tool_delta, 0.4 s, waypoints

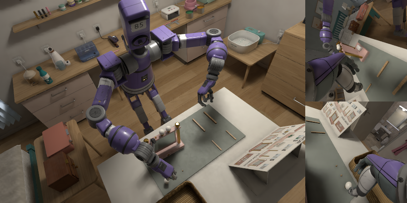R -75 963 327, -9 100 4, 87 10 -49, 50, tips 15 14 124, 23 79 125, 6 79 125, -10 40 66. L 196 855 685, 24 88 -40, 91 -7 40, 34, tips 15 -22 125, 24 -71 126, 7 -71 125, -10 -40 66. Base. Camera 1087, -12 75 65, 99 15 0

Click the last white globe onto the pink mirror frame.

R485505545490500494499t500500500i500500500r500500499 L500500500500500500499t500500500i500500500r500499500 B500500500
